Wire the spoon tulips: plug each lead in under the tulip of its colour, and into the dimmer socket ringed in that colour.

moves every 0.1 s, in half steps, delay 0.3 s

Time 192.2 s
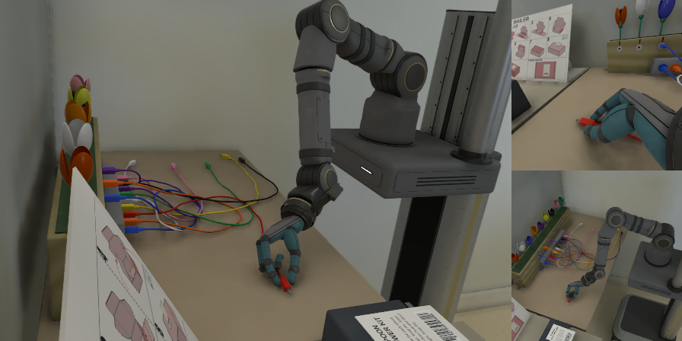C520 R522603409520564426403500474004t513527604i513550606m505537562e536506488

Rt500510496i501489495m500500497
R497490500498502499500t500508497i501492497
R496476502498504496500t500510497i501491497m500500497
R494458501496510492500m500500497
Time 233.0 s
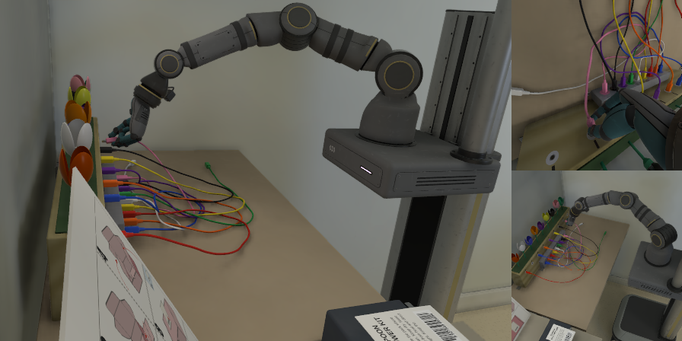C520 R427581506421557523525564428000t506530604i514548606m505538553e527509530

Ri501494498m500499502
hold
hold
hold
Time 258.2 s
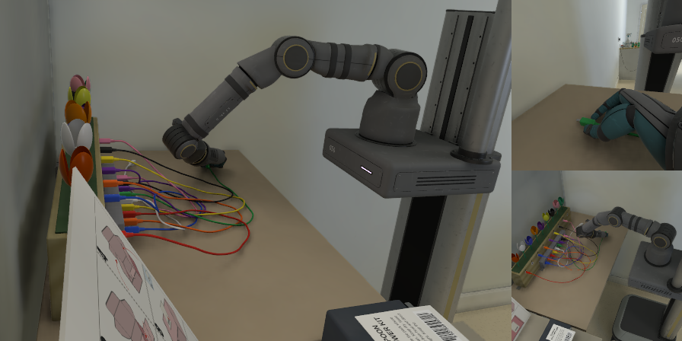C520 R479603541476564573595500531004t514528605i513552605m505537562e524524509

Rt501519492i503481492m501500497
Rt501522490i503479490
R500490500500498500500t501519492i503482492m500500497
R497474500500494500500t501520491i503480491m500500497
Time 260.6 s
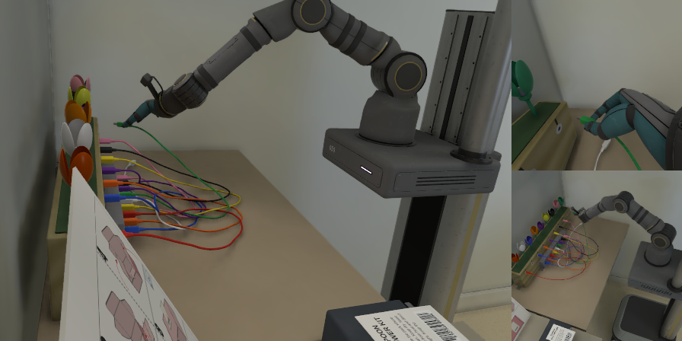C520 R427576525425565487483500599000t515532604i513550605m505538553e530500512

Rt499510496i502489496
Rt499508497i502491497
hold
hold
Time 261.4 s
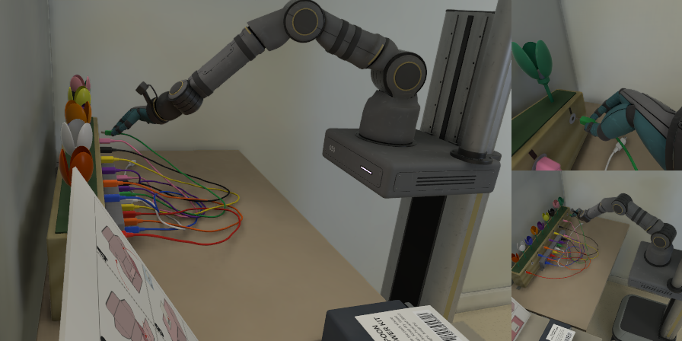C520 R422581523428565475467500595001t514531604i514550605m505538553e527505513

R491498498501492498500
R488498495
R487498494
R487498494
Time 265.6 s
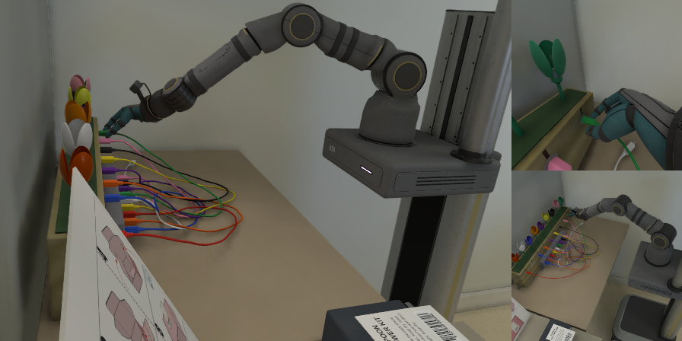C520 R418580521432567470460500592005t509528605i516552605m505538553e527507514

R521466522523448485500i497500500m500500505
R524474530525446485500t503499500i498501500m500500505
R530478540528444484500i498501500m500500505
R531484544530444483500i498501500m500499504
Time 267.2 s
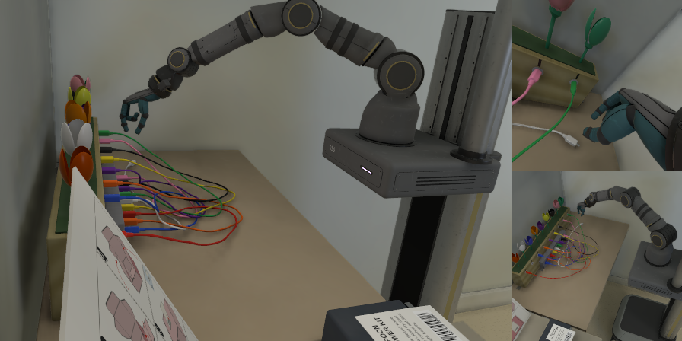C520 R429583535493598484403497522010t512524604i513555605m505536562e528504528

hold
hold
R500502500
hold
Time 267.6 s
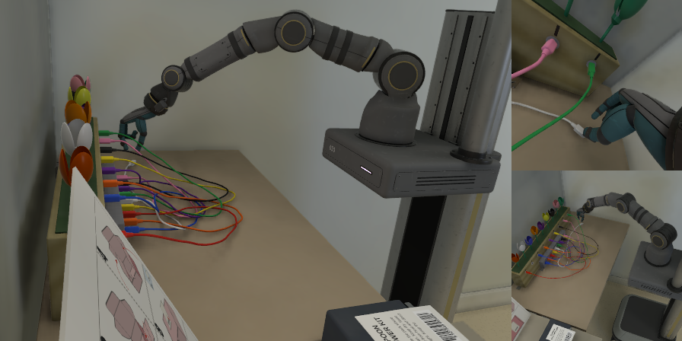C520 R429594534498600490402500519010t512524604i513555605m505536562e525511526

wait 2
R500510500
R501522498501500498500
R501538498
R501546498
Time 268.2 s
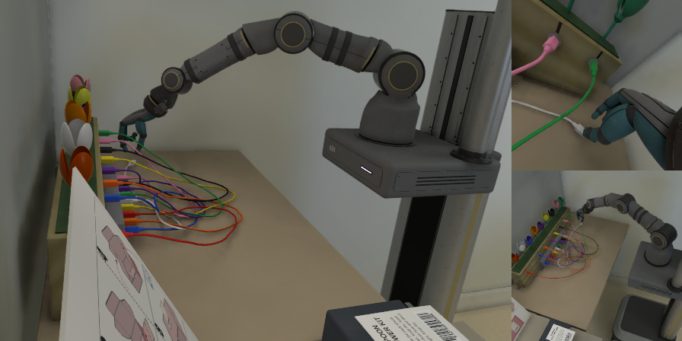C520 R429595534498600491402500519010t512524604i513555605m505536562e525512526

R500542500
R500530500
R500518500
hold
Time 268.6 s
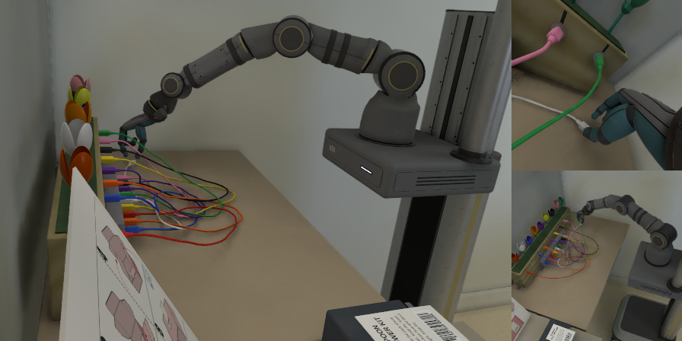C520 R429599534499600491402500519010t512524604i513555605m505536562e524515526

hold
hold
hold
Rt500503500i499498500
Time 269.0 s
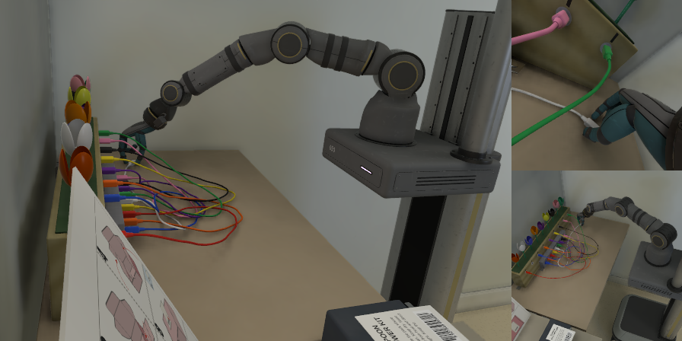C520 R429603534499600491402500519010t512524604i513555605m505536562e524518526

Rt500505500i500496500
hold
Rt500505500i500496500
Rt500505500i500496500
Ri500496500
Rt500503499i500497499
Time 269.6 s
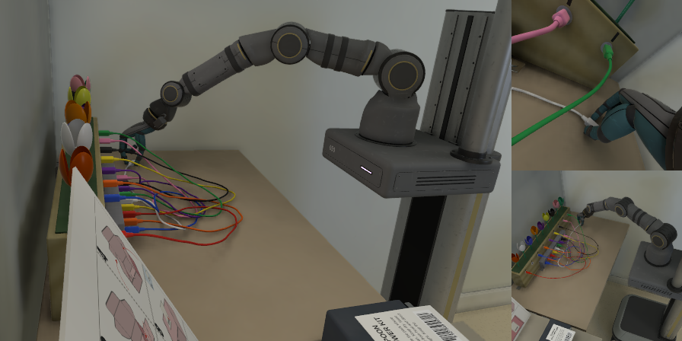C520 R429603534499600491402500519005t512527605i513552605m505536562e524518526

Rt501508497i501492497m500500498
Rt502514495i503487495m500500497
Rt502515494i503486494
Rm500500497
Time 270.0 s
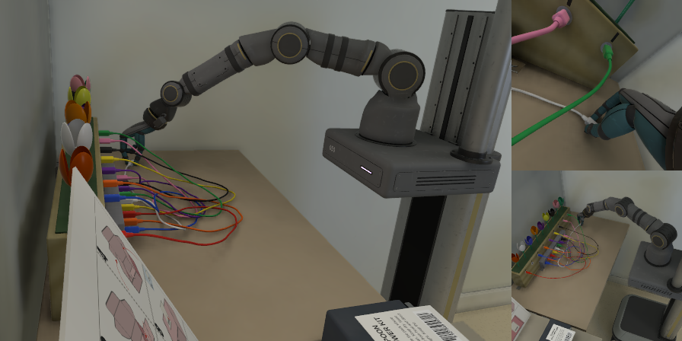C520 R429603534499600491402500519002t512529605i513550606m505536562e524518526

Ri501486495m500500497
hold
Rt502514495m500500497
hold
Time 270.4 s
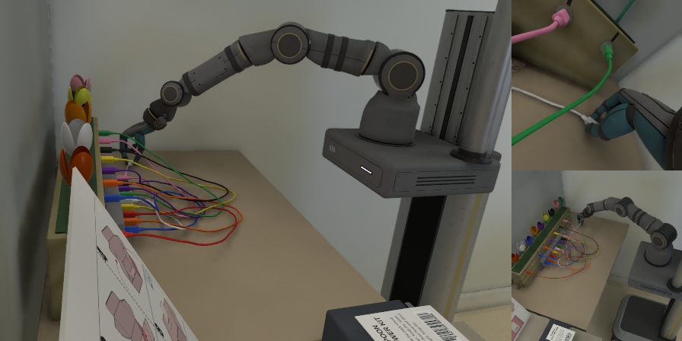C520 R429603534499600491402500519000t513531604i515549605m505537559e524518526

R503496505500502500500
R510494510m500500498
R520490519500508500500
R532488524500512500500
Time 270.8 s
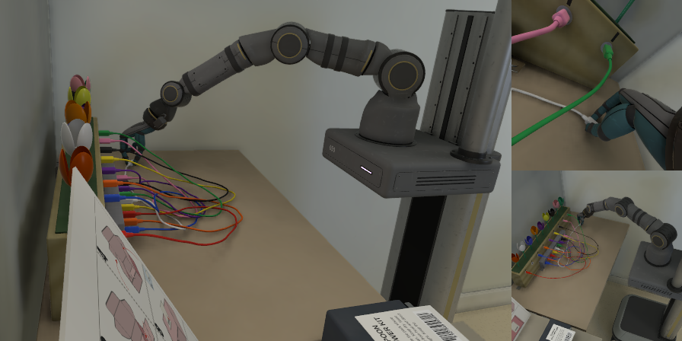C520 R429603534499600491402500519000t513531604i513550605m506537556e524518526

R545488527500520500500m500501498
R561490529500528500500
R577492529501538498500
R589494527501546498500
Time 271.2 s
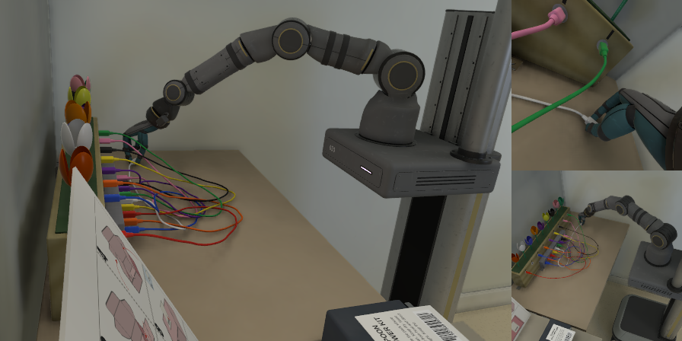C520 R431602536498600491402500521000t513531604i513550605m506537554e524514526

R597496523501550498500
R603498517500554500500
R606498509500554500500
R610498502500554500500
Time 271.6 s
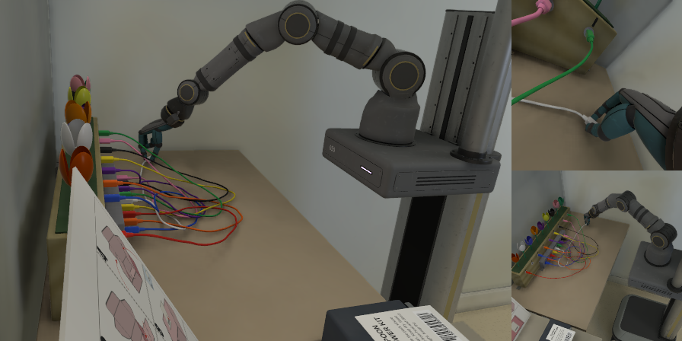C520 R441601540497600492407500537000t513531604i513550605m506538553e527505522

R609498494501554498500
R609498486501552498500
R609498478503552500500
R607500471503550500500
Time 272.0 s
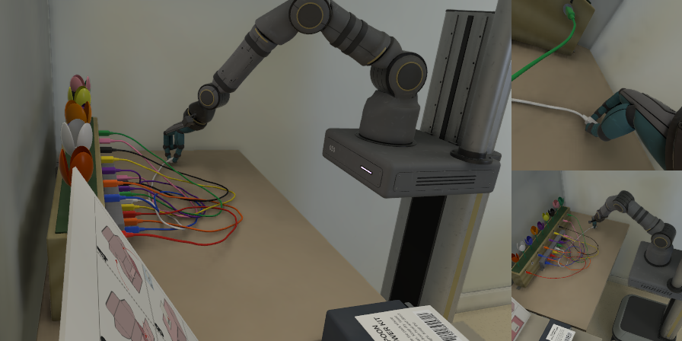C520 R457601542495600492420501561000t513531604i513550605m506538553e531498509

R604500464503548500500
R601498456500546500500
R597498448500546500500
R592500441500544500500
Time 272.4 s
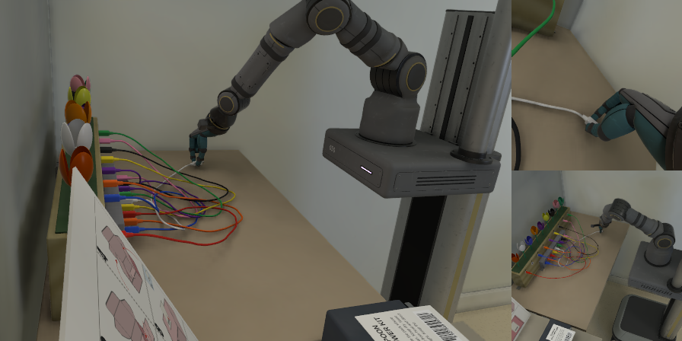C520 R473601539494600494439501579000t513531604i513550605m506538553e538497491

R587500435501544498500
R581500429503542500500
R576498423503540500500
R570498418502538501500
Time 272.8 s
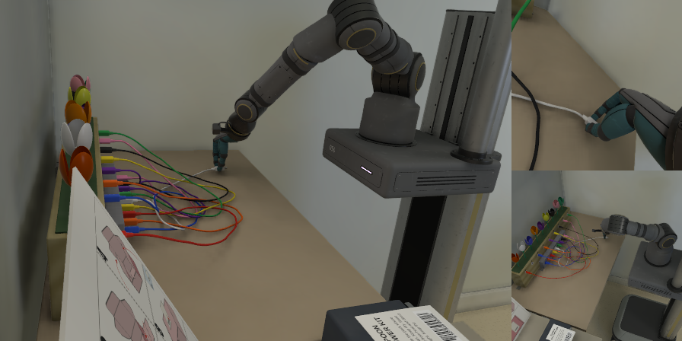C520 R488601532492600496460501591000t513531604i513550605m506538553e550503472

R567500412500536500500
R564500410500534500500
R560502407498532499500
R556500406500530497500e577524485
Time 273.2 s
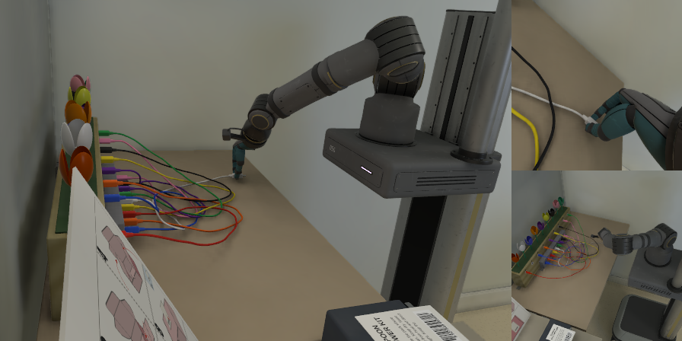C520 R500601521491600499480500598000t513531604i513550605m506538553e567512460

R553500404498526499500
R549500403501524498500
R546500400500520500500
R541500399500518500500
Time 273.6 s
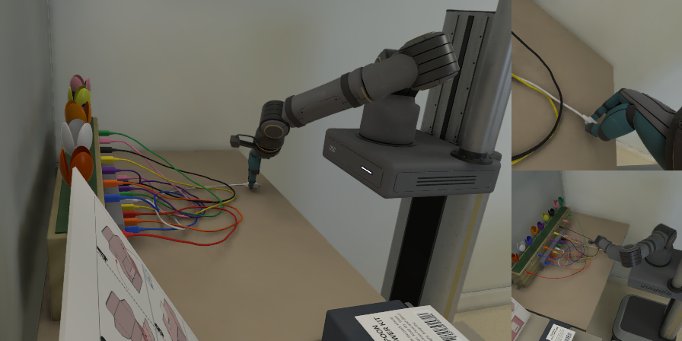C520 R509601507491600500497500600000t513531604i513550605m506538553e581516456

R540500398498518499500
R538500397498516499500
R535500397498516499500e526510500
R535498397498514499500t502513496i503485494
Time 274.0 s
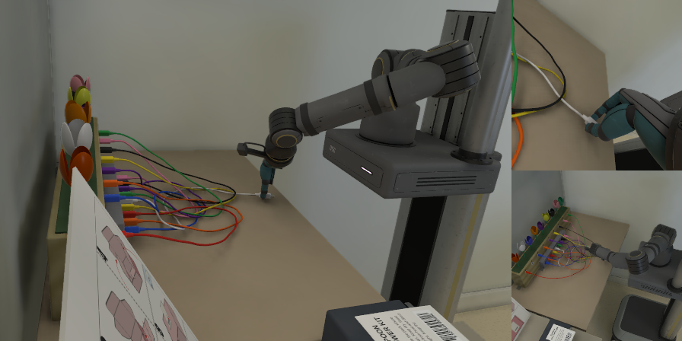C520 R516601492491600501508500600000t513531604i513550605m506538553e590519455

R534498396500514500500
R534500396500512497500
R531500396501512498500
R529500395498510499500
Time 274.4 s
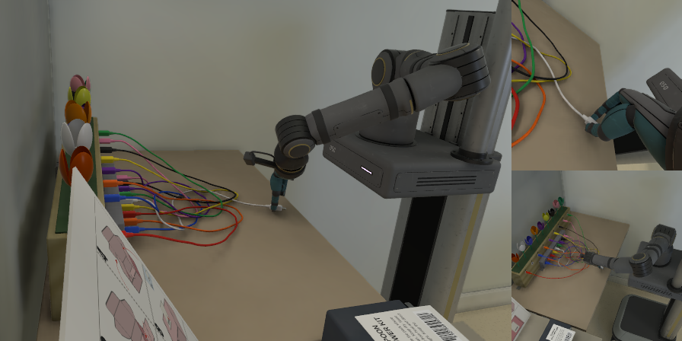C520 R522601476491600502517500599000t513531604i513550605m506538553e594520455

R527500395498508499500
R527500395498506499500e487520497
R525502394498506499500
R527502395
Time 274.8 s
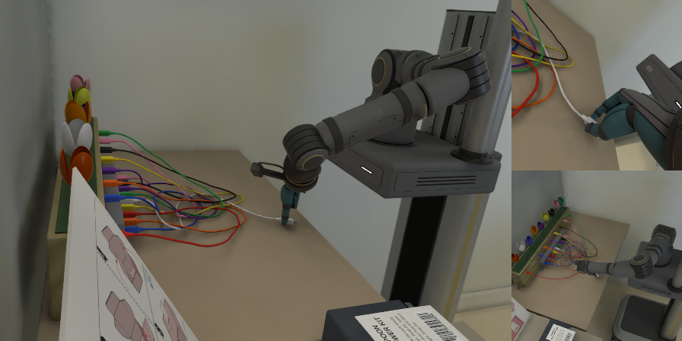C520 R527601460492600503523499597000t513531604i515549605m506538553e595521455

R527502401500504500500
R525502409
R521502424
R518504437
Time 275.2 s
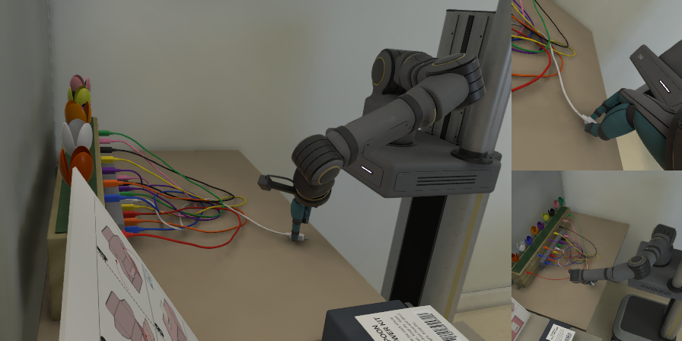C520 R531602444492600503526500597000t513531604i515549605m506538553e592524454

R514504452
R511502465
R505500478
R502500488498500499500
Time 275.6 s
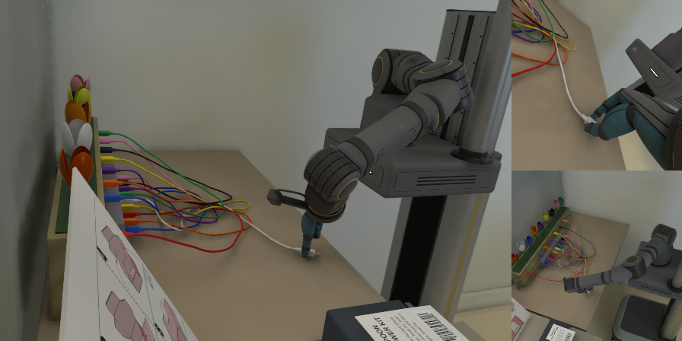C520 R534602432492600503527499596000t513531604i515549605m506538553e587528454

hold
hold
hold
hold
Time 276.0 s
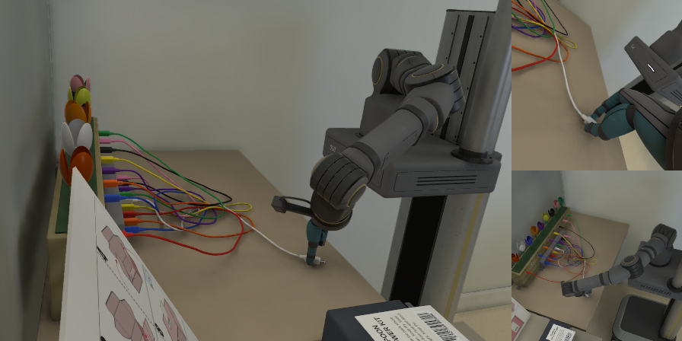C520 R536602427492600503527499596000t514531605i515549605m506538553e585529454

Rt501507498i500493498
R499498502t501500500i500499500
Rt500499500i500501500
Rt499498500i500501500
Rt499498500i500502500
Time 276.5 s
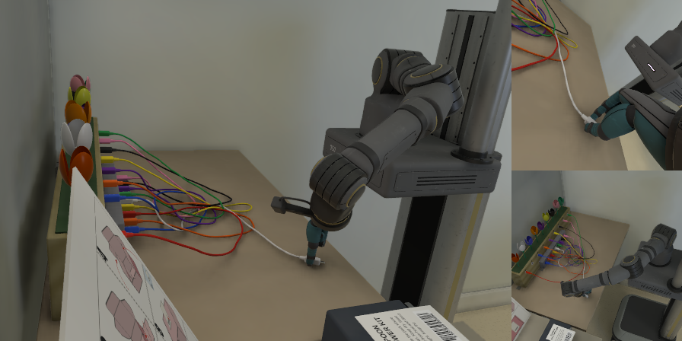C520 R536602427492600503527500596001t514530605i514549605m506538553e584529454

Rt499497500i500502500
Rt499496500i500504500
hold
hold
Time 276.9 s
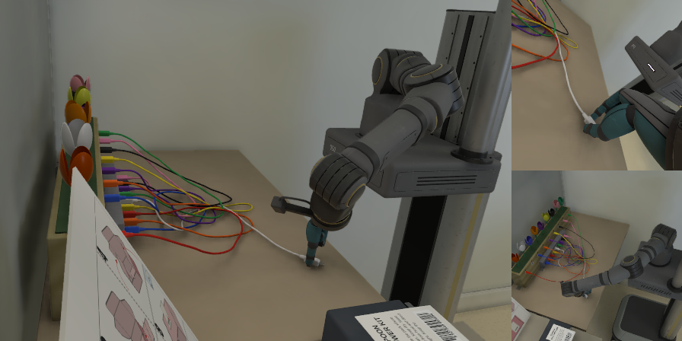C520 R536602427492600503527500596004t514528605i514552606m506538553e584529454

Ri500500499m500499504
R499498502i499499500m500498506
Ri499500500m500499507
R499488502m500500505
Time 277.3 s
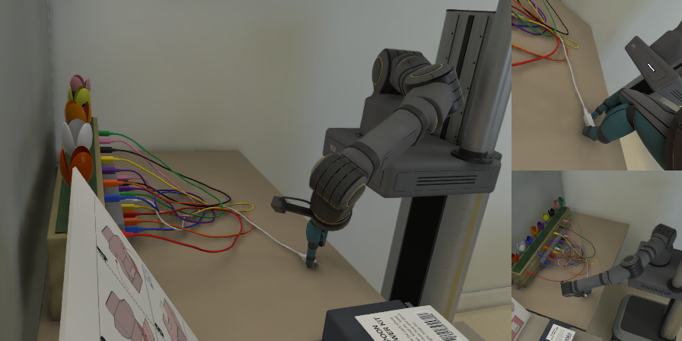C520 R536602427492600503527500596010t513524605i514555606m506538553e584529454

R500472503500498500500m500501504
R500458503499488502500t499499500m500500502
R497452503500472503500m500500502
R496456505499454504500e561476501
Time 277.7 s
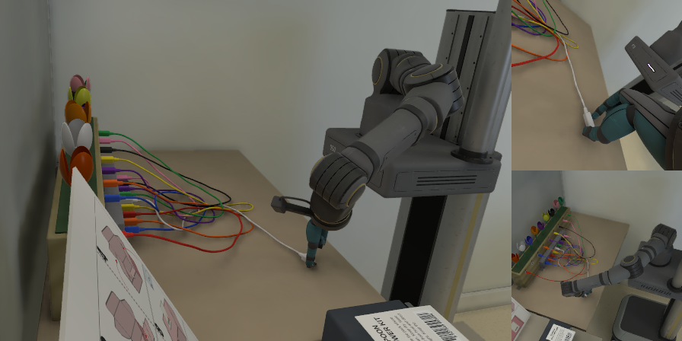C520 R536602427492600503527500596009t513524605i513555606m506536559e584529454

R493462505501440506500
R494470508499430507500
R492476509500426510500
R490482512498424512500
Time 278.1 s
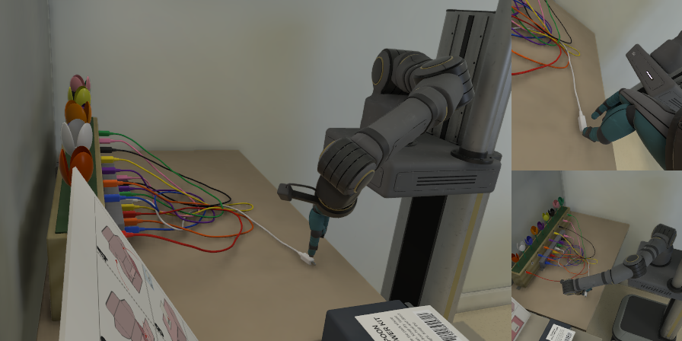C520 R536596427491600501517500599010t513524605i513555606m506536562e589525454

R489486514497422513500
R487488513494422513500
R487490513493422515500
R487492513491424514500
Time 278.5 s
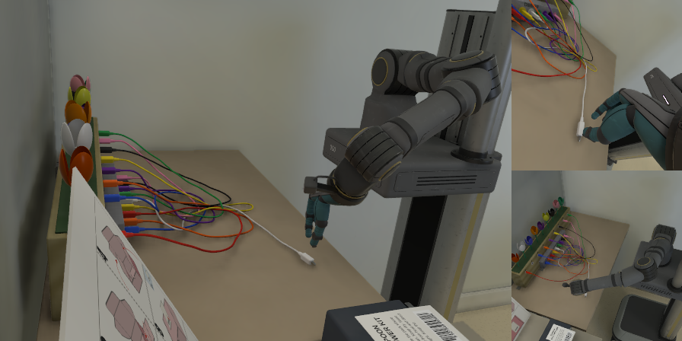C520 R534592428487599497481501598010t513523605i513555606m506536562e602521456

R486496514489424514500
R486498514486426514500e552462537
R486500514484428513500
R487500513484432513500
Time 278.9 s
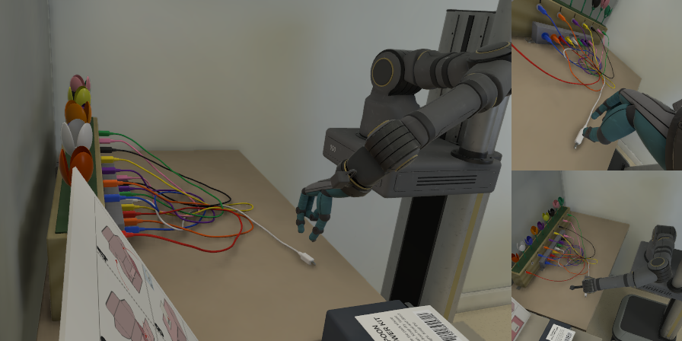C520 R533591429484598487443501582010t513523605i513555606m506536562e614517461

R485502511484436510500
R485504511482440509500
R485504511484442507500
R487504513482446506500
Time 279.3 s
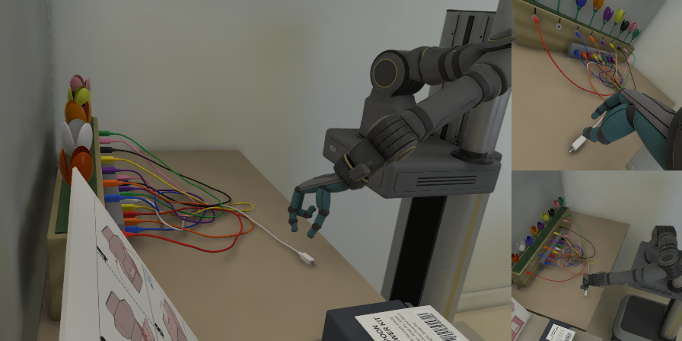C520 R531591430485595474417502556010t513523605i513555606m506536562e621510466

R487502510482446506500
R488502508481448505500
R488500505479448503500
R487498503479448501500
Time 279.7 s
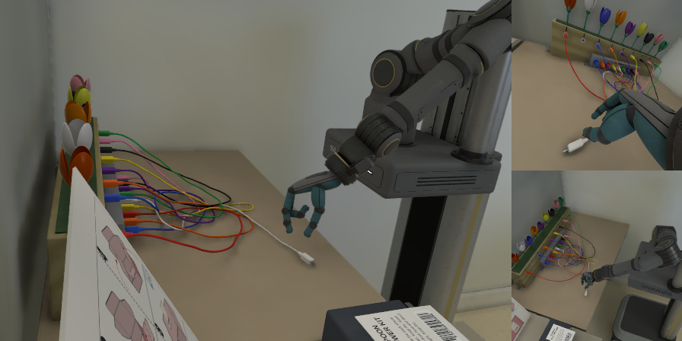C520 R529592432491592463404502528010t513523605i513555606m506536562e611496468

R489500501478450498500
R489500504478450495500
R491504505478452495500e404502517
R489504507479450494500e412512513
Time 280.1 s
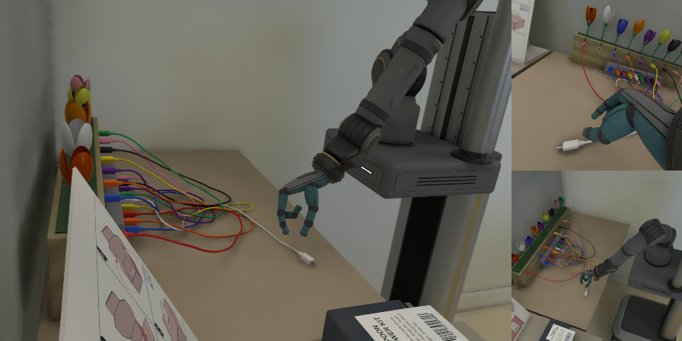C520 R528593433500589454400501501010t513523605i513555606m506536562e589484471

R488508508481450492500e418522508
R488508508479448491500
R488508508480448489500
R488508508479446488500
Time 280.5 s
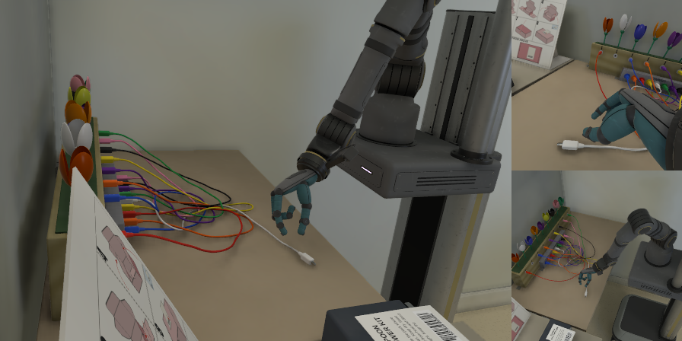C520 R527593433514583446403501476010t513523605i513555606m506536562e574483474

R486510507477444487500
R486510507479444485500
R488510508480446486500
R491508508485454487500
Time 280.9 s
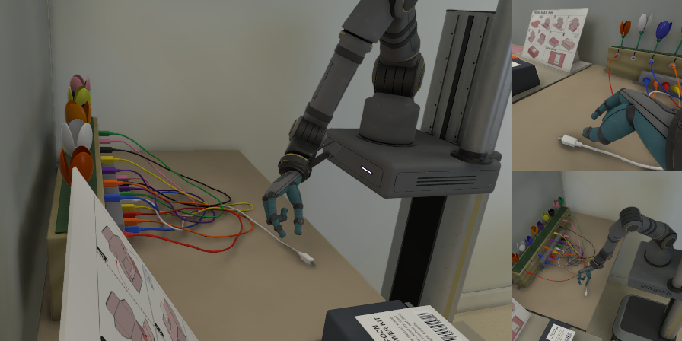C520 R525594433533576444413502451010t513523605i513555606m506536562e562487476

R494506508488466490500
R496504505492478494500e480530496
R497502503495488496500
hold
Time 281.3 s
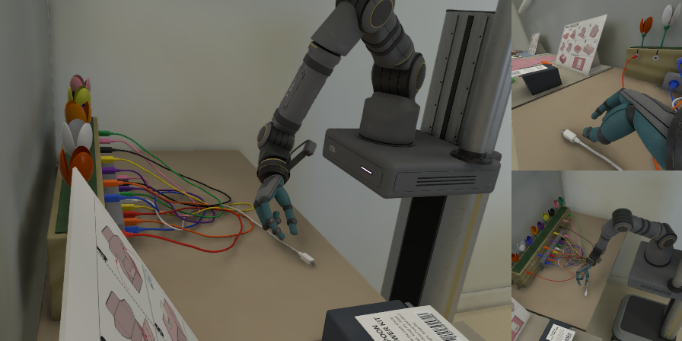C520 R524595434553568448430501429010t513523605i513555606m506536562e551495477

hold
hold
hold
R504500498500504500500
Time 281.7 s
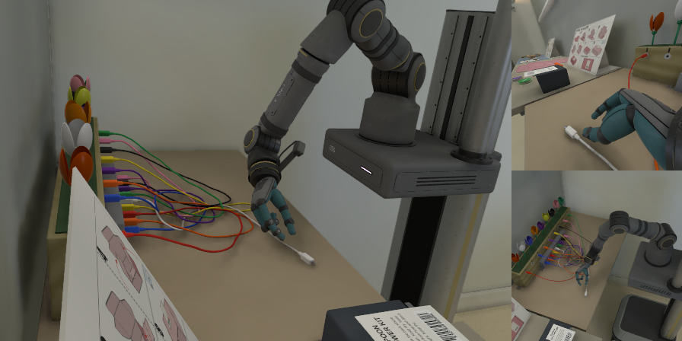C520 R524595435559564452437500422010t513523605i513555606m506536562e549499476

R511504496500510500500
R519508492500518500500
R529512490500528500500
R536514488500534500500
R541518485500538500500
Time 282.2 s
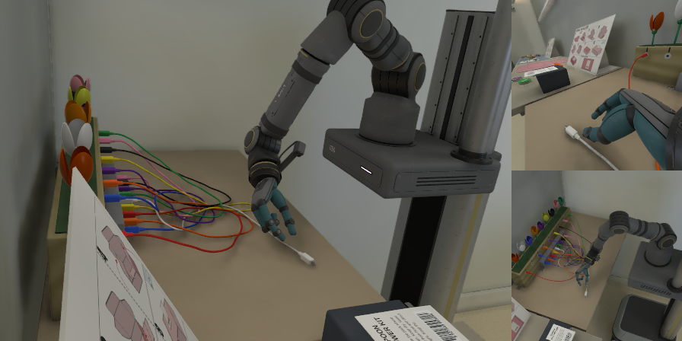C520 R524596435559564451436500423010t513523605i513555606m506536562e549499476

R539526488500536500500
R532534490500530500500
R519532495500520500500
R511526499
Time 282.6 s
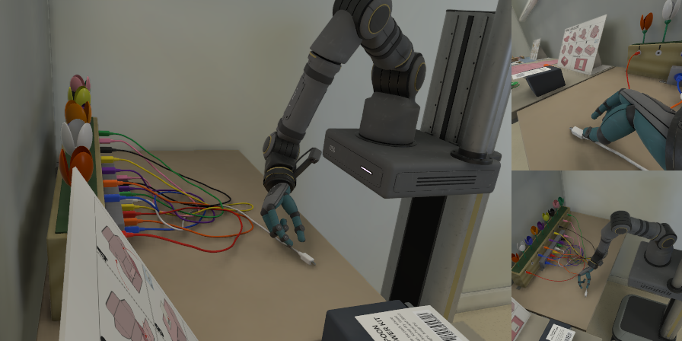C520 R529598432551564442425500434010t513523605i513555606m506536562e552497475

R504516501
hold
hold
hold
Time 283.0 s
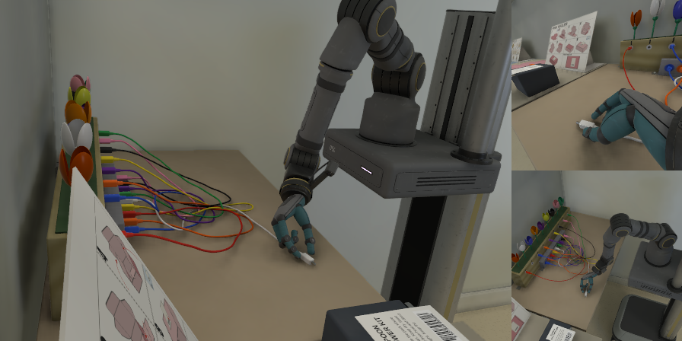C520 R533602431543564436417500444010t513523605i513555606m506536562e553499473

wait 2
Rt500506500i500494500
hold
Rt499506500i500494500
Rt499506500i500494500
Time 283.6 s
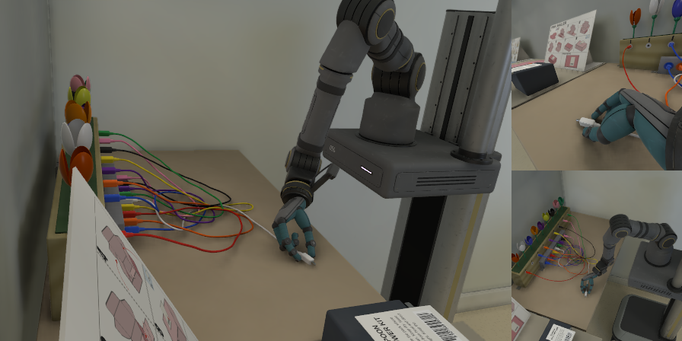C520 R533603431542564436417500445010t513524605i513555606m506536562e553500473

Rt499502499i500497499
Rt500510497i502490497m500500499
Rt501517493i503484493m500500497
Rt500513495i502488495
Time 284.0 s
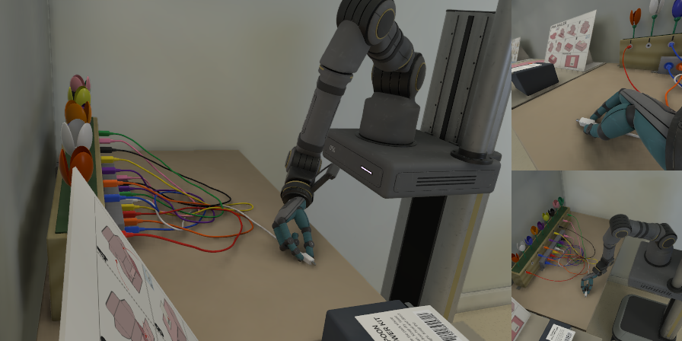C520 R533603431542564436417500445002t513528605i513550606m506536562e553500473

R497490500498502499500t500510496i501491496m500500497
R494476501500504497500m500500497
R492456501498512493500e515462513
R489440501496522489500m500500497e522448521
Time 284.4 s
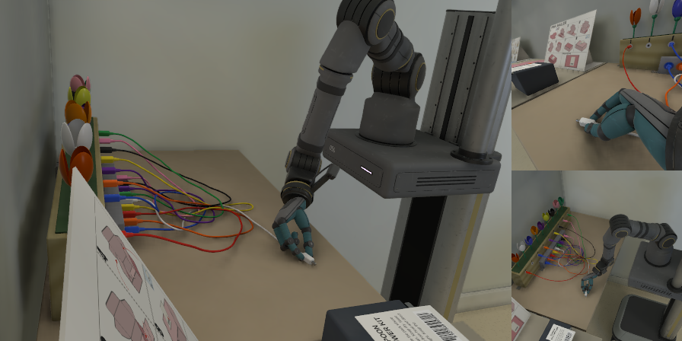C520 R533603431542564436417500445000t513530604i513549605m506536560e553500472

R483432499494532482500e524442527
R473432496492538478500e522442533
R461438494492542475500t501509497m500500498e519448534
R449444492490546474500
